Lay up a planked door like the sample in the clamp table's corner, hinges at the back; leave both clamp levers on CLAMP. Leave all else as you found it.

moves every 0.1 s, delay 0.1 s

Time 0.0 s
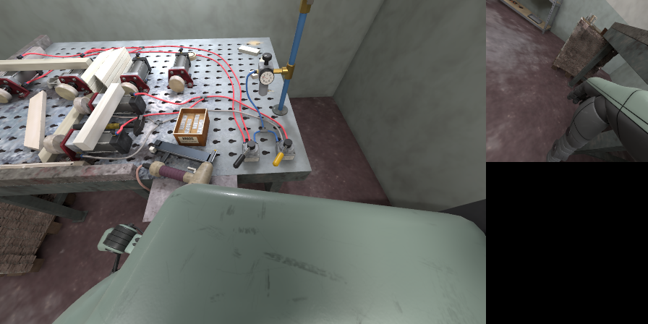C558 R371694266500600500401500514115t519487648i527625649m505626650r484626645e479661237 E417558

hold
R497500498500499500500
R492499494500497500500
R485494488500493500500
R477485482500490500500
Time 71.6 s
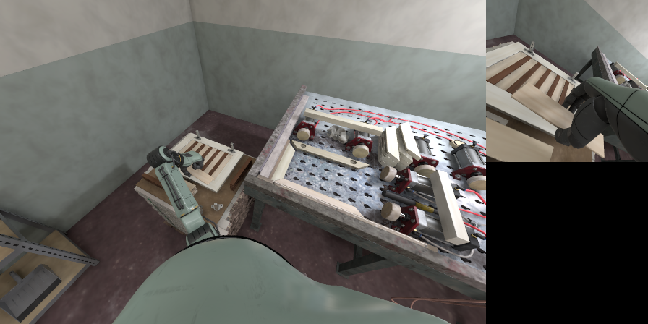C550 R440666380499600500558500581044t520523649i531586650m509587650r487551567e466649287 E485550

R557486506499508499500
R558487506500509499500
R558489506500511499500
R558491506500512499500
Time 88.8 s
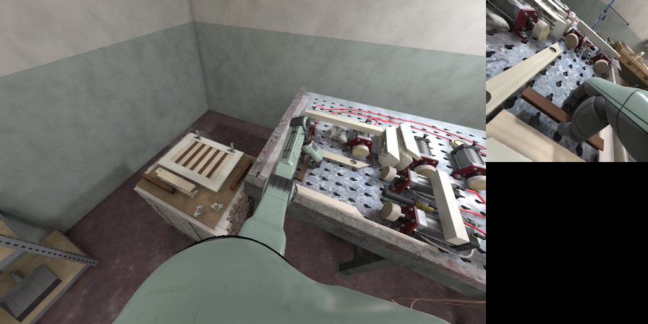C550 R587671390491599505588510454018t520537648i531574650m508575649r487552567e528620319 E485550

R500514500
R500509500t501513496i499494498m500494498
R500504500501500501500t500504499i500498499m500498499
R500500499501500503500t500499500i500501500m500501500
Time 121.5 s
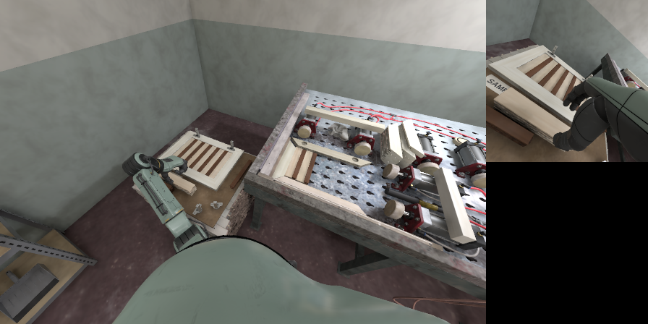C550 R413668372500600500547500588064t520514649i531597650m508598650r487548579e456646285 E485550

R501520500
R501525500
R501524499
R500520500t500503500i500498500m500499500
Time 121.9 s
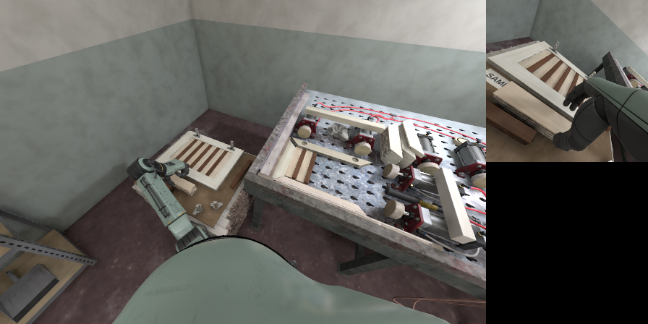C550 R414677372500600500547500588064t520514649i531597650m508598650r487548579e458648282 E485550

R500516500t500506500i500495500m500495500
R500512500i500495500
R500506500t500505500i500495500m500495500
Rt500501500i500499500m500499500
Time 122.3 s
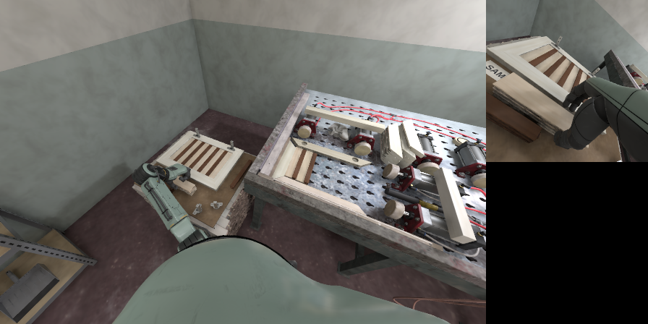C550 R414684372500600500547500588055t520520649i531593650m508594650r487548579e459649281 E485550

Rt500505500i500497500m500498500r500500499
R500500500t500501500i500497500m500498500r500500501
Rt500504500i500495500m500495500r500500501
Rt500504500i500495500
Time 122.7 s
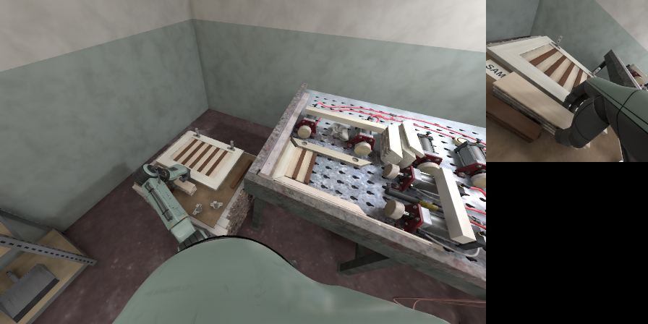C550 R414684372500600500547500588049t520523649i531589650m508591650r487548580e459649281 E485550

Rt499500500i500501500m500495500
Rt500503500i500499500m500499500
Rt500508498i499496499m500498499r500500498
Rt501513498i499493499m500496499r500500496
Rt501514498m500494499
Rt501513498i500493499r500500496
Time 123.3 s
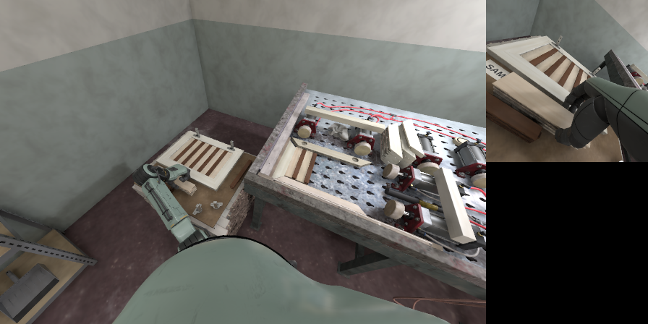C550 R414684372500600500547500588045t520524649i531588650m508588650r487549577e459649281 E485550

Rm499494498r500500497
Rr500500497
Rr500500497
hold
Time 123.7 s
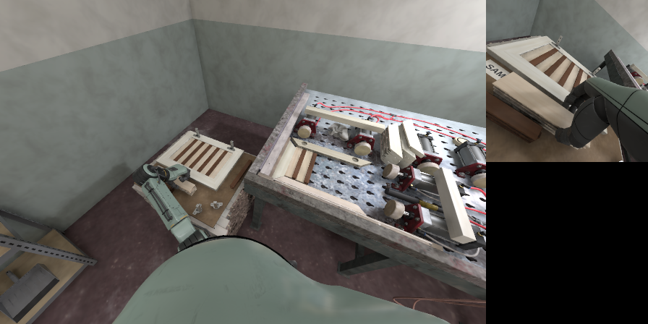C550 R414684372500600500547500588044t520525649i531588650m508588650r487549573e459649281 E485550

R500496500i499493499r500501497
R501489500
R505481502r500501497
R514474505500501500500
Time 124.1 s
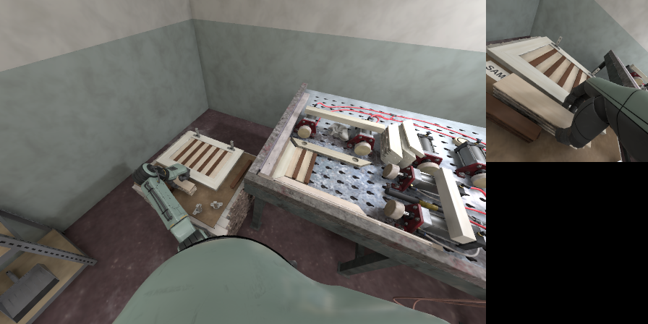C550 R414681371500600500547500588044t520525649i531588650m508588649r487549570e459649282 E485550

R528473509500503500500m500494499r500501498
R542477514500505500500
R552481517500506500500r499502499
R556481518500506500500
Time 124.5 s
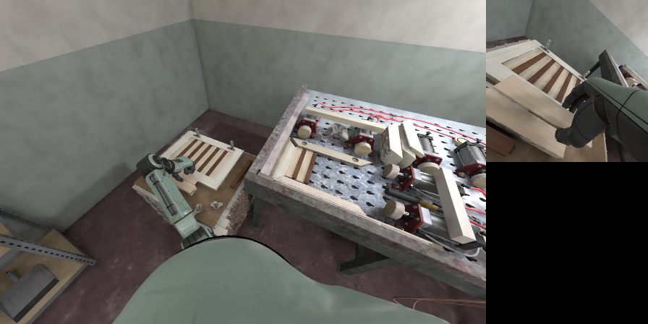C550 R429670376500600500552500585044t520525649i531588650m508588650r487551567e464649286 E485550

R556480518500506500500
R556480517500506500500
R556480515500507499500
R557480513500509499500
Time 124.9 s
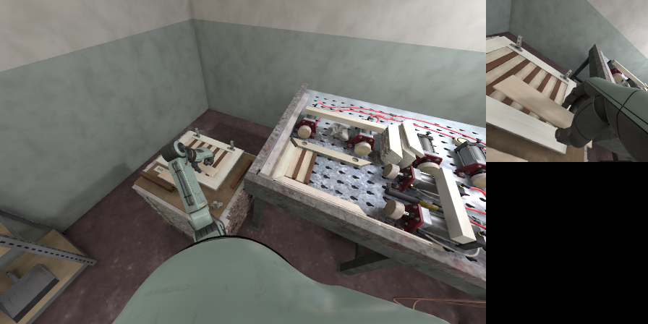C550 R454662384499600500560501580044t520525649i531588650m508588650r486552567e472649291 E485550

R557480511500510499500
R558481509500510499500
R559484507500511499500
R561488504501513500500
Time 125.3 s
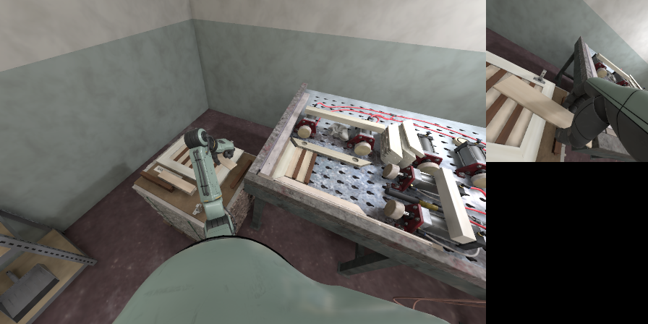C550 R476654388500600500569501572044t520525649i531588650m508588650r486552567e478647296 E485550

R561494500501515500500
R561498497500516499500
R561499496500516499500
R561500496500516499500
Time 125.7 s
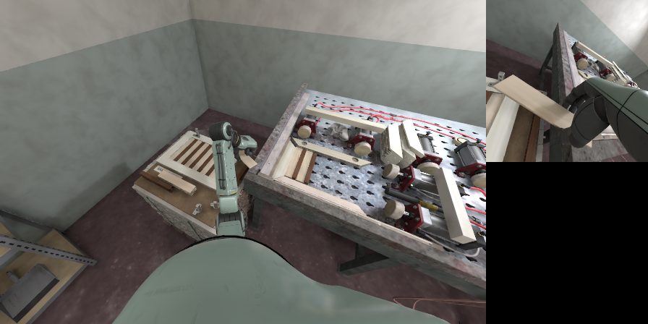C550 R507651388499600500585500552044t520525649i531588650m508588650r486552567e491646300 E485550

R561500496500516499500
R562499496500516499500
R562499496500516499500
R561500496500516499500
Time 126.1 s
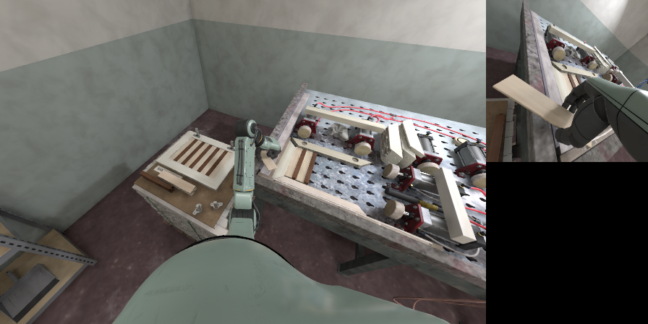C550 R535651385500600500595500530044t520525649i531588650m508588650r486552567e502643303 E485550

R561500496500517499500
R561500495500517499500
R560502492501517499500
R560506488501519500500
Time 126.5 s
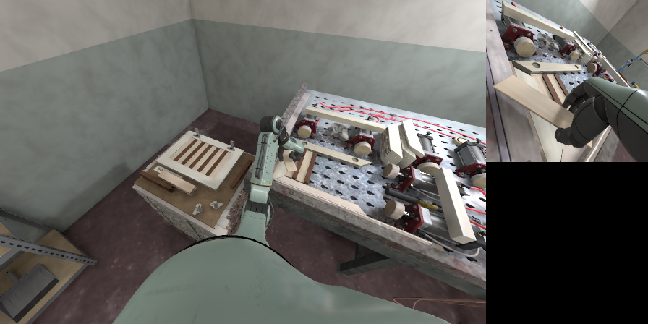C550 R559651383500600499600500508044t520525649i531588650m508588650r486552567e511639307 E485550

R558510485500521500500
R557512483500522499500
R554515482500521499500
R550515482500520499500
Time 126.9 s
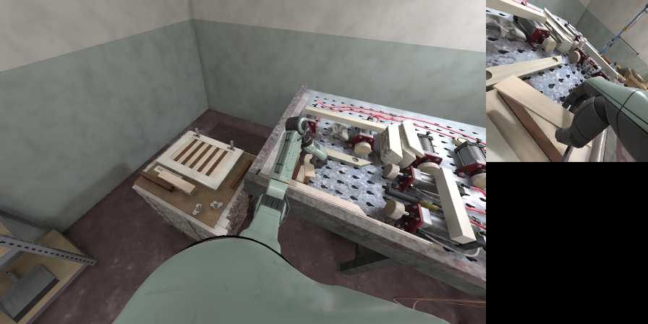C550 R588656376499600500596501472044t520525649i531588650m508588650r486552567e527632309 E485550

R538514486500516499500
R521513492500509499500
R508509497501504499500
R501503499
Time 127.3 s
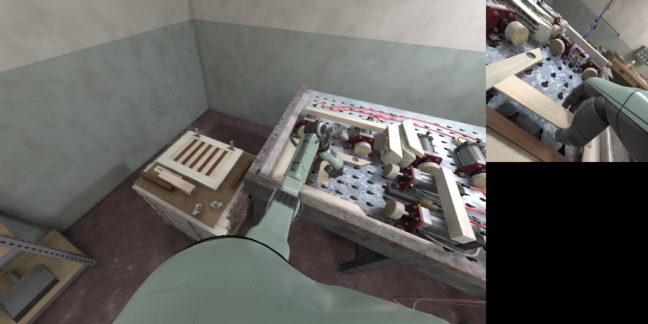C550 R602662370499600500589501454044t520525649i531588650m508588650r486552567e532629309 E485550

R500500500500500499500
R500500500
hold
hold
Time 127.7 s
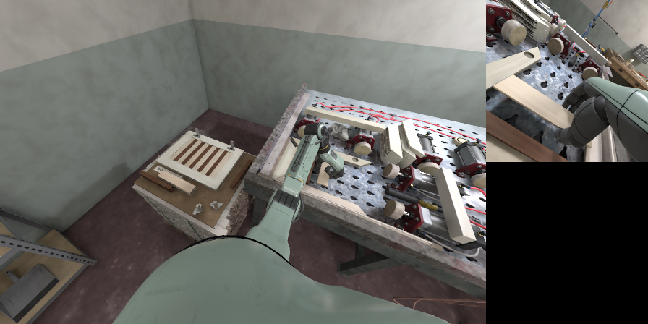C550 R603663370500600500588500453044t520525649i531588650m508588650r486552567e533629309 E485550

hold
R499505500
R499511500
R499516500
R499517500
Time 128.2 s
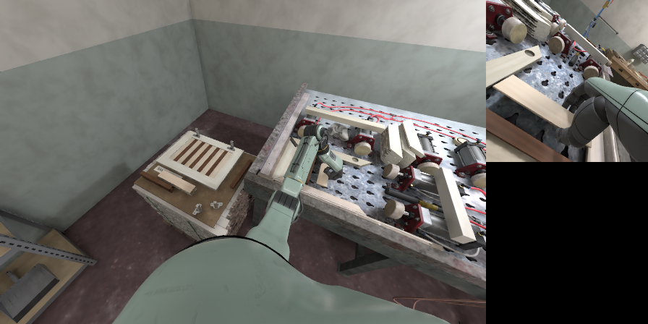C550 R603666370500600500588500453044t520525649i531588650m508588650r486552567e532630308 E485550

R499514500
R500508500t500510498i499494499m500496499
R500504499501500501500t500503500i500498500m500498500
R501501499501500502500t500499500i500501500m500501500
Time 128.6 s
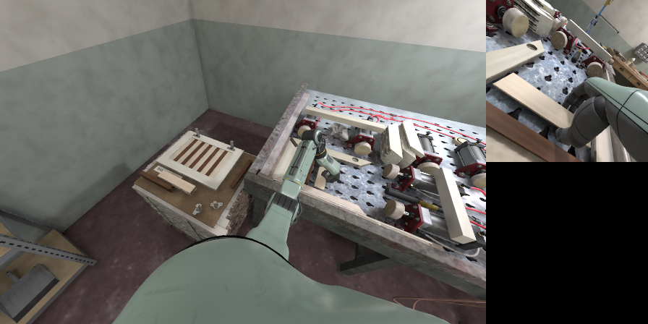C550 R602672370500600500588500453045t520524649i531588650m508588650r486552567e532631307 E485550

R500499500501500503500
R499498502502500504500i500501500m500501500
R503496507505500509500t500499500i500501500m500501500
R508494512508500514500t500497500i500503500m500503500
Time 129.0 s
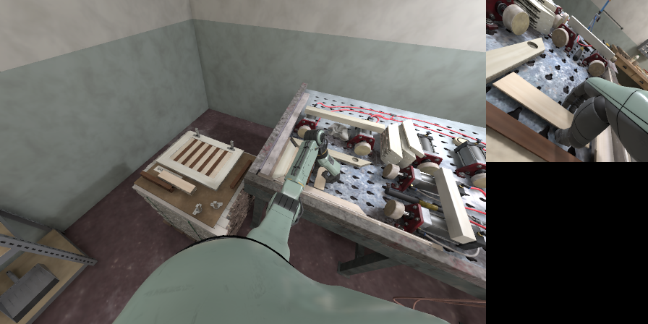C550 R602671371494600503588507453048t519523649i531589650m508590650r486552567e535629308 E485550

R511494514509500516500t500493500i500507500m500506500r500498504
R509494515508500516500t500491500i500509500m500509500r501497507
R502495515505500510500t500492500i500508500m500508500r501497508
R494496514502500504500r500499507
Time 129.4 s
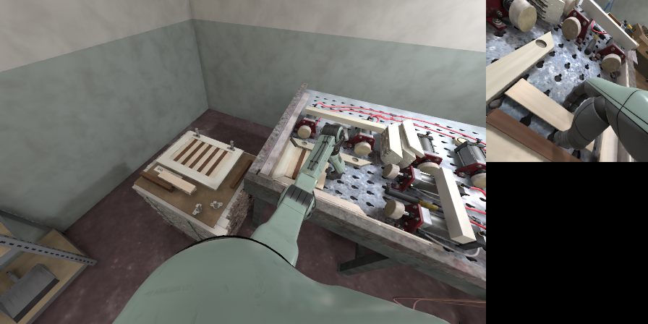C550 R605669377473595514584530455060t519516649i531596650m508596650r486550571e543620310 E485550

R488498512501500501500r500500505
R487499509r500500503
R488500505r500500502
R490500505
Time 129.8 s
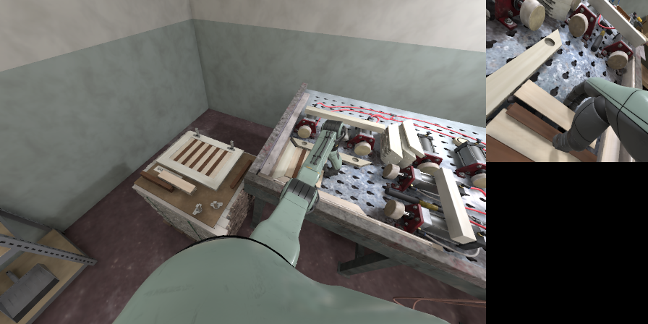C550 R600668383470594516583534456070t519512649i531601650m508601650r487549579e542618313 E485550

R492500504
R494499503
hold
hold
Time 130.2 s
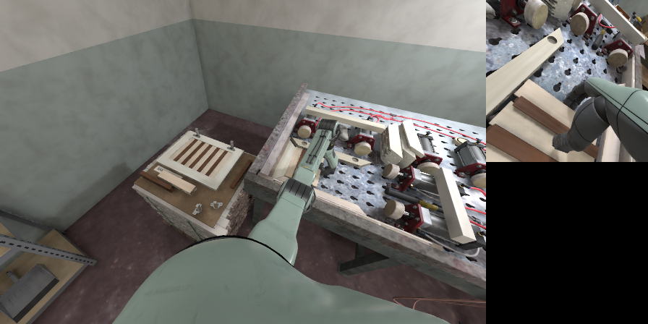C550 R598668384470594516583534456072t519512649i531602650m508602650r486549579e541618314 E485550

Ri500498500m500498500
hold
Ri500497500m500497500
R502495499
R503487498
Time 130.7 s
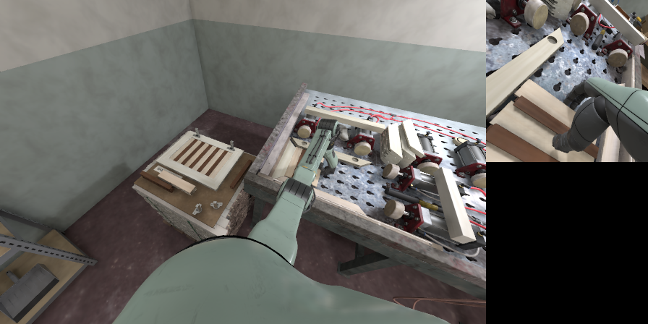C550 R598667384470594516583534456071t519511649i531601650m508601650r486549579e541618314 E485550

R496476502500498500500
R484469508500496499500t500501500i500498500m500498500
R466476518500493498500t500504500i500496500m500495500
R452488526499490498500t500508500i500493500m500492500
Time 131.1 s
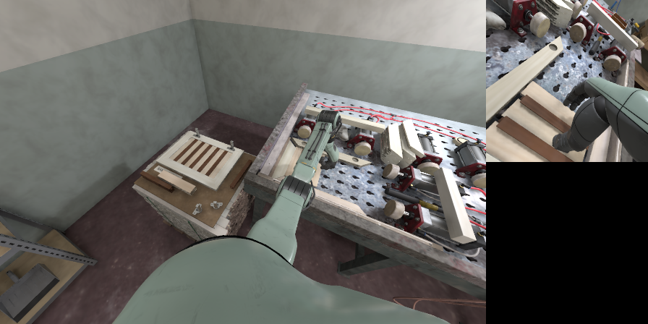C550 R590656388471594515586533461066t519513649i531598650m508598650r486549579e537617317 E485550

R446495529499489498500t500510500i500491500m500490500
R446495530500489498500t500511500i500495500m500495500
R446494529500489497500t500503500i500494500m500495500
R446493529501489497500t500503500i500495500
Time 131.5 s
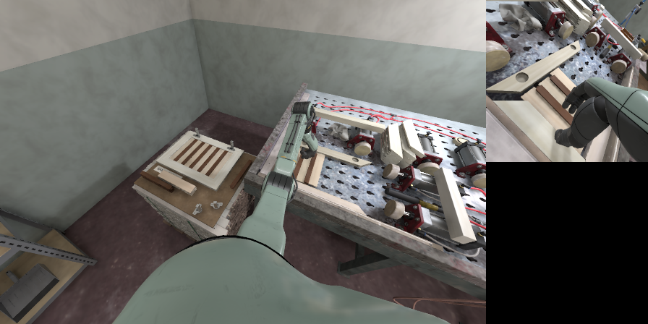C550 R567654401473596509593529476046t519524649i531589650m508589650r486549579e524617323 E485550

R446494529501488498500t500501500i500498500m500498500
R446494528500488498500t500507499i500497499m500497499r500500499
R446495526501489498500t500502500i500499500m500499500r500500501
R445496524501489498500t500501500
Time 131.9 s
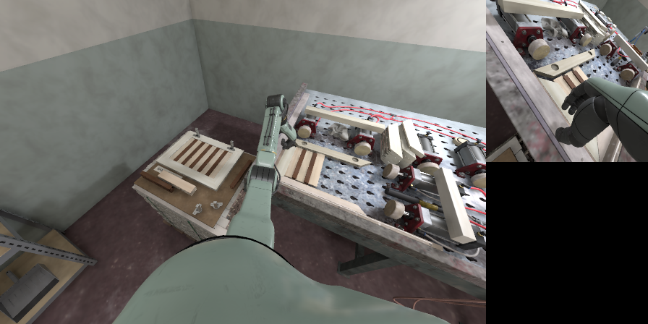C550 R543651413475597505597525493038t520528649i531585650m508585650r486549579e511615328 E485550

R443498520501489498500r500500501
R441501516501489498500
R440503512502489498500
R440505509502489498500
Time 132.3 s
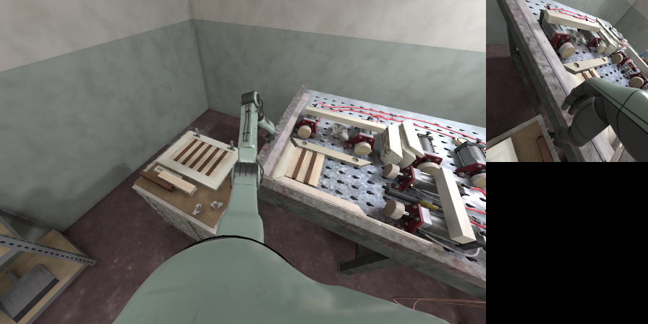C550 R517651421478598502597521510040t519527649i531585650m508586650r486549580e497614330 E485550

R440507506501489498500
R440507505501490498500
R440507503502490498500
R440507499502489499500
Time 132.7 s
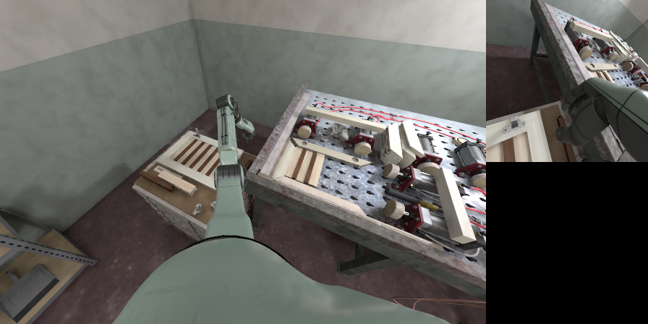C550 R490654423482598501595517526040t519527649i531585650m508586650r486549580e483616328 E485550

R440508495502489499500
R440508492502489499500
R441508490502489498500
R441507491502490498500
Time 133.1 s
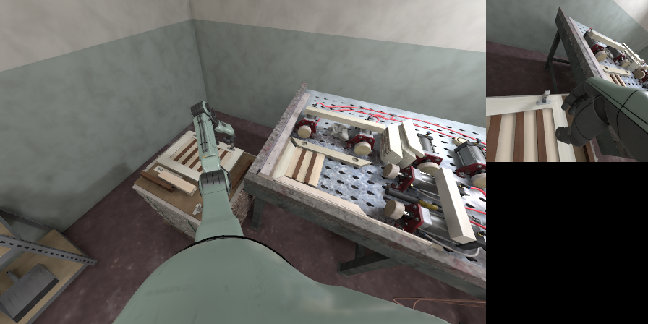C550 R464658421485599501589513543040t519527649i531585650m508586650r486549580e470619323 E485550

R440508490502490499500
R441508490502489499500
R441507490502489499500
R442507488502489499500
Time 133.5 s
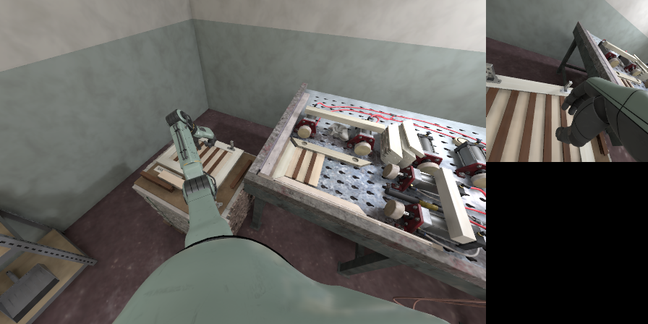C550 R437661417487599501581510557040t519527649i531585650m508586650r486549580e458619319 E485550

R442508483502489499500
R444508479502490500500
R446507475502490500500
R448507472502489499500
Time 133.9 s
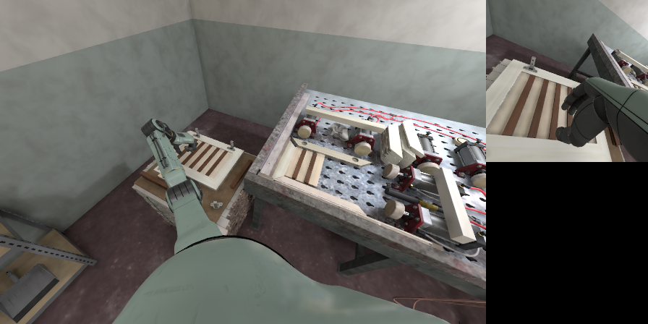C550 R415664409489599502573507568040t519527649i531585650m508586650r486549580e450619314 E485550

R448507471502489499500
R447507470502490500500
R447508470503490500500
R449508471503490500500
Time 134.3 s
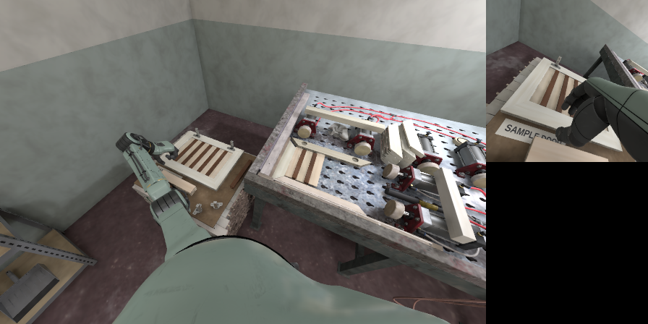C550 R388668395490599504559502581040t519527649i531585650m508586650r486549580e438622303 E485550

R453507474502490500500
R458506477501491500500
R469504483501494501500
R482502490501496501500
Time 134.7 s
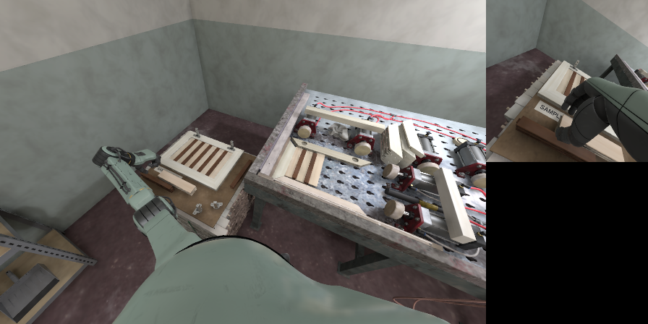C550 R370671385490599506548500588040t519527649i531585650m508586650r486549580e430619297 E485550

R493501495
R498500499
hold
hold
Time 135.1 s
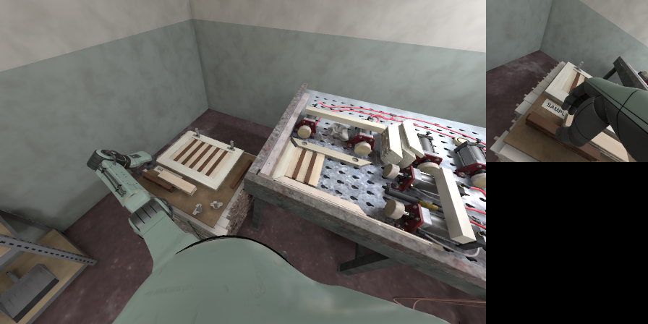C550 R368671384489599506547500588040t519527649i531585650m508586650r486549580e429619296 E485550

hold
R500505499
R499512499
R497520499
R497524498
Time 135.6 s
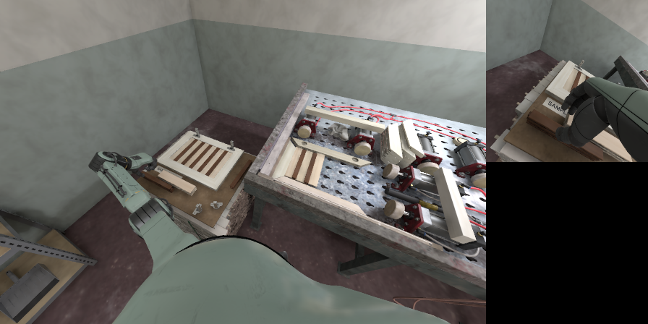C550 R367676384489599506547500588040t519527649i531585650m508586650r486549580e429619296 E485550

R498524498
R499521499t500502500i500497500m500498500
R499516500t500505500i500494500m500495500
R500512500t500505500i500494500m500495500
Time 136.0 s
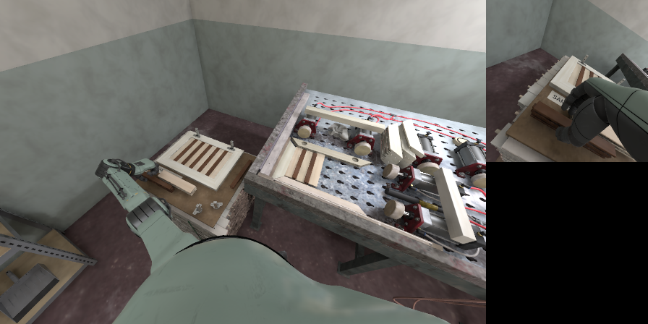C550 R366685383489599506547500588037t519528649i531584650m508584650r486549580e428618296 E485550

R500506500t500505500i500496500m500495500
Rt500503499i500498499m500498499r500500499
Rt500508498i499495499m500496499r500500497
Rt500502500i500498500m500497500r500499500
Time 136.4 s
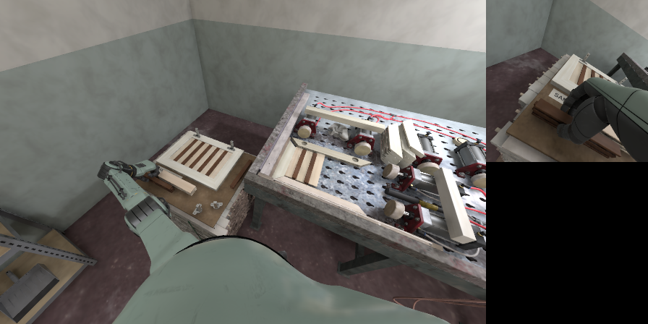C550 R366687383489599506547500588024t520535648i531577650m508578649r486549579e428617297 E485550

Rt500502501i500496501m500496501r500500501
Rt500498500i501500500m500501500
Rt501506499i499497499m500498499r500500499
Rt501513496i499495497m500495497r500500496
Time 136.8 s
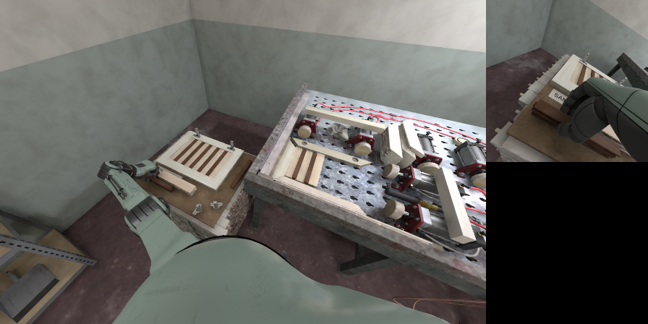C550 R366687383489599506547500588022t520535648i531576650m508577650r486548580e428617297 E485550

Rt501516495i499493497m500493497
Ri499493498r500500496
Rt501515496i499491498m499492498r500500497
Rr500500497
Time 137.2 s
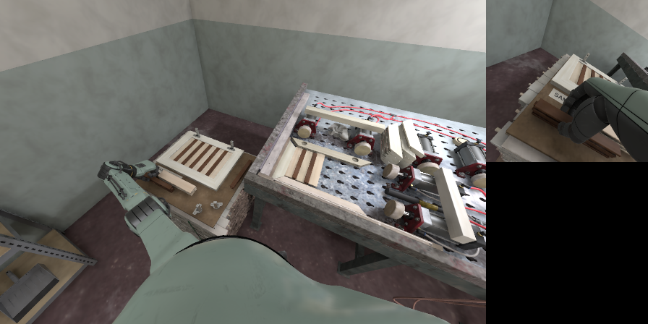C550 R366688383489599506547500588019t520538648i531576650m508576649r486548574e428617297 E485550

R500500500r500501497
Ri499492498m500493497r500501497
R500499500
R500492500r500501497
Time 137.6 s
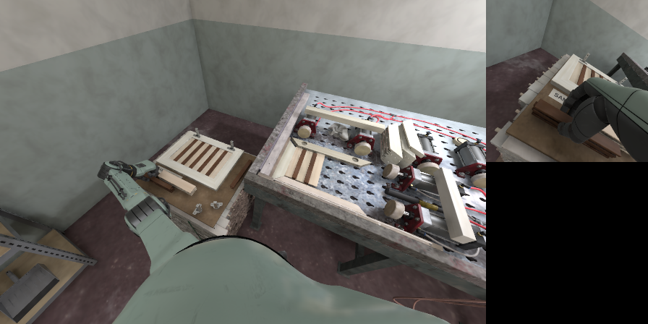C550 R366687383489599506547500588019t520537648i531575650m508575649r486549571e428617297 E485550

R500483500
R501474500
R503468501r500502498
R509468503500502500500
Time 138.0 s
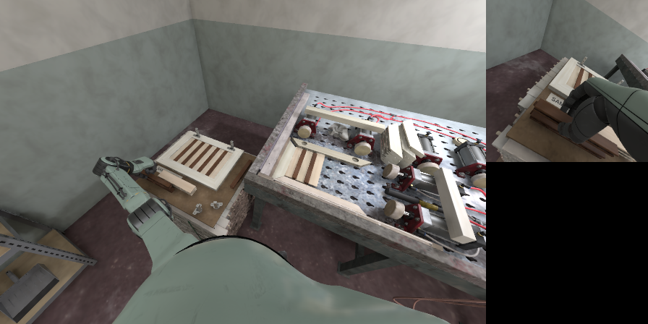C550 R367677383489599506547500588019t520537648i531575650m508575649r486551568e429619296 E485550

R519471506500504500500
R535477511500507499500
R550483516500509499500
R558487518499510500500
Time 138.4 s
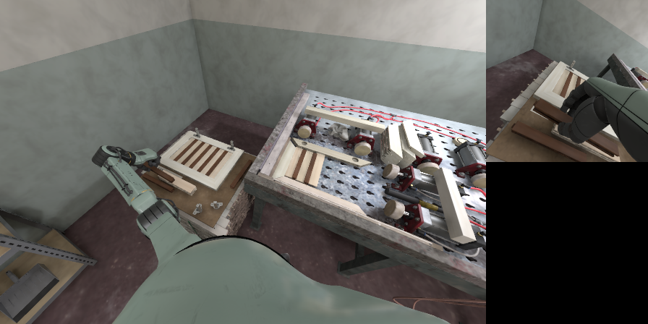C550 R381666388490599507555499583019t520537648i531575650m508575649r486552567e436625297 E485550

R561487519499511500500
R561487519500512499500
R561487519500512499500
R561487518500511499500
